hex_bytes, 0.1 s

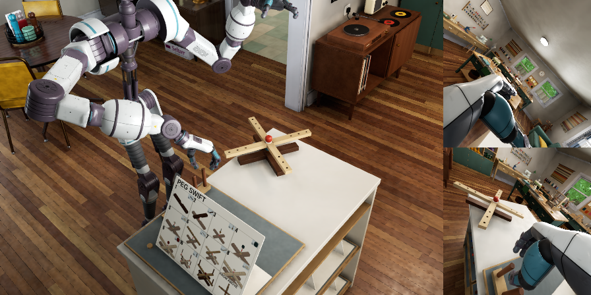R -140 1172 1312, 0 100 -2, 100 0 3, 44, tips 21 26 153, 33 90 155, 9 90 154. L 219 767 1870, 2 12 -99, -100 2 -2, 119, tips 21 14 152, 30 -130 154, 6 -130 154. Base. Camera 1329, -4 64 77, 100 6 0

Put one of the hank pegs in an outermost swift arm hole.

8107E686D800800800B498008008008008008008007F3800800800800800800800000800800800800800800800800800800800800
